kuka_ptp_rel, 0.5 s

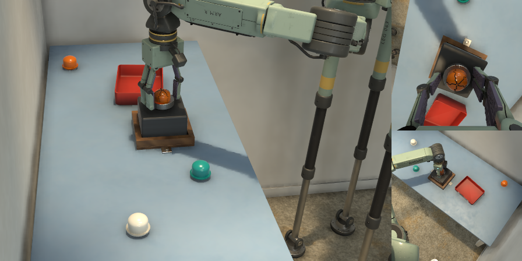R joints -40 110 87 98 70 90 -150, 721 -104 105, 0 0 -100, 100 1 0, 68. Torso joints 555. Base. Camera 1318 906 768, -48 -69 -54, -84 55 4

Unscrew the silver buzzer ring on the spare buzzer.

PTP_REL {A1 0.61, A2 -5.13, A3 -4.28, A4 -0.26, A5 4.19, A6 5.02, A7 54.53}
